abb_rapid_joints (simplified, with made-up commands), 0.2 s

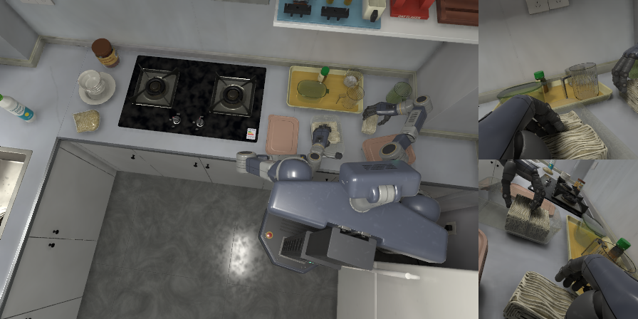R joints -1 63 40 28 9 -103 -98, 591 -137 49, -14 18 -97, 5 98 17, 69, tips 15 4 125, 21 89 126, 4 89 125, -13 90 121, -27 90 109. L joints 66 42 -130 119 -32 -66 108, 434 63 65, 45 -37 -81, -89 -27 -37, 46, tips 15 -14 125, 21 -73 125, 4 -77 126, -13 -76 122, -28 -85 109. Torso joints 616. Base. Camera -205 292 1422, 28 12 -95, 30 -95 -3
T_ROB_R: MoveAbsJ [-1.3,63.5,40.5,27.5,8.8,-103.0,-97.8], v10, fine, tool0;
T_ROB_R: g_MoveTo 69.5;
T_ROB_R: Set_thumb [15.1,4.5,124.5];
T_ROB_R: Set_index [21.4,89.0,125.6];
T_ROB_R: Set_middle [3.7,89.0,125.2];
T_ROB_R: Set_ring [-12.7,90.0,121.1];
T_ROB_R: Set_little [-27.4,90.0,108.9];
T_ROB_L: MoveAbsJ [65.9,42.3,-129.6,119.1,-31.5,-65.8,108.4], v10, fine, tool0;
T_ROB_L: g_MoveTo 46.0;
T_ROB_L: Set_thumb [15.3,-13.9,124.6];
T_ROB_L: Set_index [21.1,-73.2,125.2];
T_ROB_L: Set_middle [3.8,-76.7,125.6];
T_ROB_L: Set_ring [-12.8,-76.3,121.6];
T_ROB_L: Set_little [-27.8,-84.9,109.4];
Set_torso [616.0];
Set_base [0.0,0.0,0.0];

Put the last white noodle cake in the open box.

T_ROB_R: g_MoveTo 64.4;
T_ROB_R: Set_thumb [15.2,8.5,124.5];
T_ROB_R: Set_index [21.4,86.0,125.6];
T_ROB_R: Set_middle [3.7,85.0,125.2];
T_ROB_R: Set_ring [-12.6,85.1,121.1];
T_ROB_R: Set_little [-27.4,87.0,108.9];
T_ROB_L: MoveAbsJ [65.8,42.2,-129.6,119.0,-31.6,-65.7,108.5], v10, fine, tool0;
T_ROB_L: g_MoveTo 31.1;
T_ROB_L: Set_thumb [15.3,-17.9,124.6];
T_ROB_L: Set_index [21.1,-72.8,125.2];
T_ROB_L: Set_middle [4.1,-72.9,124.5];
T_ROB_L: Set_ring [-12.9,-75.6,121.5];
T_ROB_L: Set_little [-27.7,-84.9,109.4];
Set_base [-0.2,0.1,0.0];
